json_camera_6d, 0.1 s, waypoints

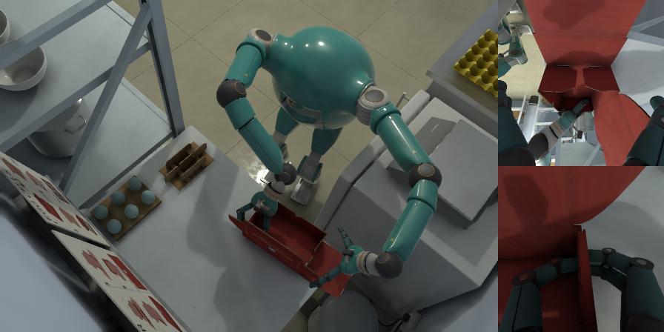R -8 211 1412, -53 79 31, -79 -59 18, 5, tips 0 -11 129, 12 12 130, -12 11 131. L 235 281 1320, -58 8 81, -54 71 -46, 126, tips 0 102 126, 12 -103 129, -12 -103 129. Base. Camera 1376, 4 -45 -89
{"right": {"position": [-0.008, 0.211, 1.412], "rotation": [-0.328, 0.145, -0.933, -0.785, -0.591, 0.184], "gripper": 0.005, "thumb": [0.000, -0.011, 0.129], "index": [0.012, 0.012, 0.130], "middle": [-0.012, 0.011, 0.131]}, "left": {"position": [0.235, 0.281, 1.320], "rotation": [0.605, 0.704, 0.372, -0.541, 0.707, -0.457], "gripper": 0.126, "thumb": [0.000, 0.102, 0.126], "index": [0.012, -0.103, 0.129], "middle": [-0.012, -0.103, 0.129]}, "base": [0.000, 0.000, 0.000]}

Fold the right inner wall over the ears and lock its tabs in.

{"right": {"position": [-0.008, 0.216, 1.423], "rotation": [-0.308, 0.132, -0.942, -0.795, -0.580, 0.179], "gripper": 0.000, "thumb": [0.000, -0.008, 0.128], "index": [0.012, 0.009, 0.128], "middle": [-0.012, 0.007, 0.129]}, "left": {"position": [0.225, 0.280, 1.329], "rotation": [0.605, 0.703, 0.373, -0.541, 0.707, -0.456], "gripper": 0.126, "thumb": [0.000, 0.092, 0.135], "index": [0.012, -0.091, 0.136], "middle": [-0.012, -0.091, 0.136]}, "base": [0.000, 0.000, 0.000]}
